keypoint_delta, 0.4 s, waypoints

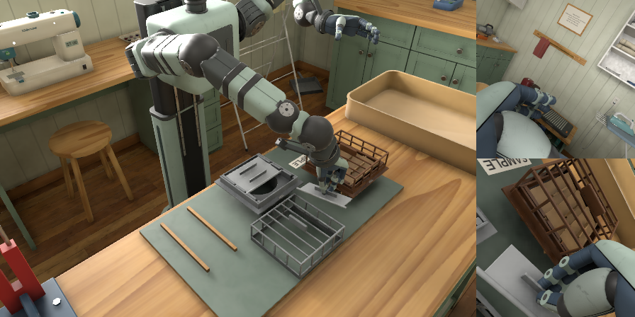R 189 613 660, -6 98 -18, 71 17 68, 0, tips 12 33 104, 19 43 105, 5 44 104, -8 36 47. L 292 354 953, 5 12 -99, -100 5 -5, 81, tips 13 10 103, 18 -89 104, 3 -89 105, -11 -90 102. Base. Camera 705, -2 61 79, 100 3 0

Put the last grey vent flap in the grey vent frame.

R458469529535487456526494471t501510496i499494498m500496498r500500501 L500500501499499500499499500
